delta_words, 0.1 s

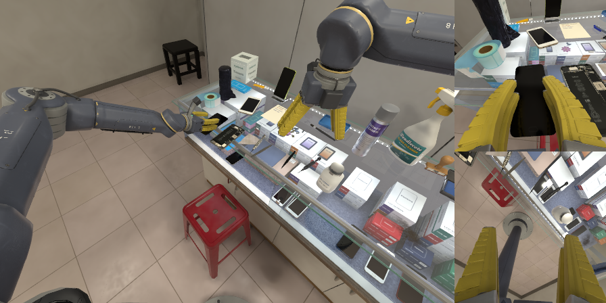R 211 342 383, 0 100 0, 100 0 -10, 110. L -76 561 719, 57 47 67, 76 0 -65, 47. Camera 1485, 0 73 68, 100 0 0

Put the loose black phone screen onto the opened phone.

R right 0 open 1 L left 2 up 3 near 2 open 3
